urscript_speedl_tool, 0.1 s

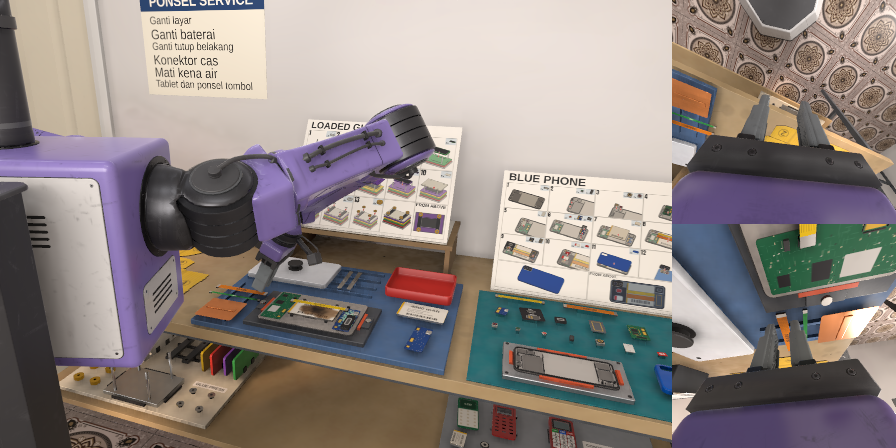R -161 479 1007, -40 90 14, -32 0 -95, 20. L -452 386 853, 0 100 0, -100 0 2, 40. Camera 527, 0 32 95, 100 -1 0

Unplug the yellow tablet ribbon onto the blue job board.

speedl(in_tool([0.164, 0.036, -0.124, 0.00, 0.00, 0.00]), a=5) # right
rq_move(201) # right
speedl(in_tool([0.000, 0.000, 0.000, 0.00, 0.00, 0.00]), a=5) # left
rq_move(146) # left
